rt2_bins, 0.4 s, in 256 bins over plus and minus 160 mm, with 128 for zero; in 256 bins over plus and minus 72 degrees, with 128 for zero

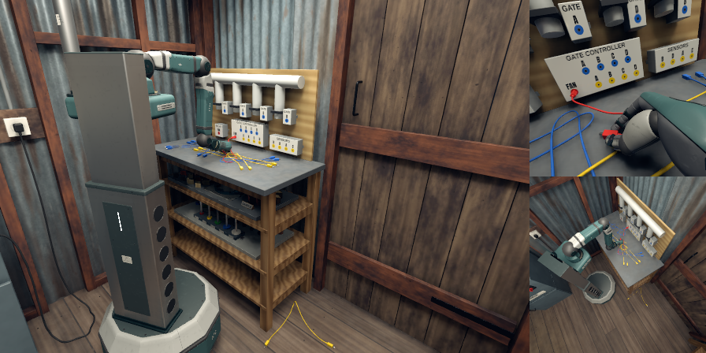R 593 -94 863, 71 39 -59, 48 -87 0, 1, tips 15 35 124, 16 57 126, 6 44 67. Base. Camera -915 -795 1325, 90 26 -35, 29 -96 1

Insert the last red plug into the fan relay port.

0 128 128 130 129 128 128 255 128 129 128 128 127 128 128 128 127 128 128 128
